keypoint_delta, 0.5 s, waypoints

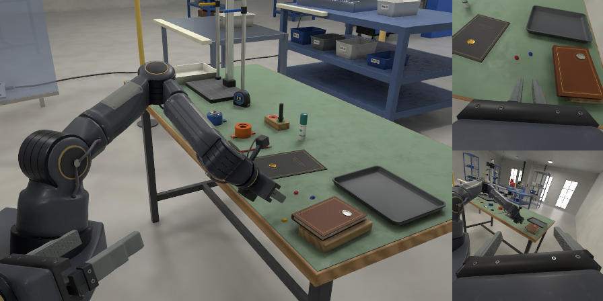R -156 322 409, 54 7 84, 80 -35 -49, 110. L 128 561 899, 61 67 42, 56 0 -83, 18. Camera 610, 0 44 90, 100 0 0

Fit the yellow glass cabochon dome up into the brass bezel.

R500500500500500500500500500 L495522472512498461527499469
